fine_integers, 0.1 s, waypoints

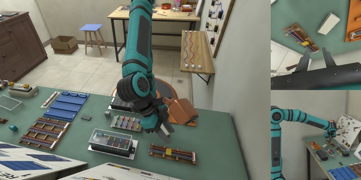R 678 17 66, 31 52 -80, -87 50 0, 39. Camera 984 -106 560, -75 2 -66, 7 100 -4
67783,1702,6592,-12730,22032,4237,3863

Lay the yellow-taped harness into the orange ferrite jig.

70872,-45,5923,-15389,21024,4930,3863
